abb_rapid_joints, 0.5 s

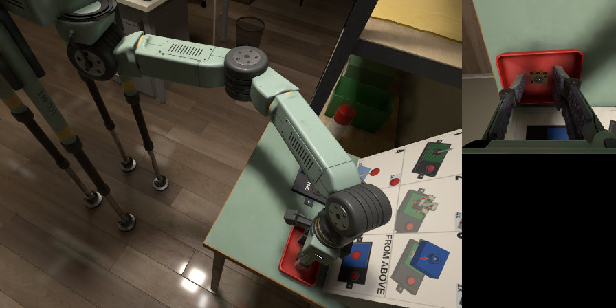R joints -22 93 91 61 86 90 140, 871 -105 29, 0 -1 -100, 0 100 -1, 42. Torso joints 591. Base. Camera 757 -349 617, -23 55 -80, 87 49 8
MoveAbsJ [-21.6,93.5,91.4,61.5,85.9,90.4,140.1], vmax, fine, tool0;
g_MoveTo 42.2;
Set_torso [591.0];
Set_base [0.0,0.0,0.0];

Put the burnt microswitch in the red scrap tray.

MoveAbsJ [-25.5,99.2,87.5,69.5,81.8,95.5,135.3], vmax, fine, tool0;
Set_base [0.1,-0.1,0.0];
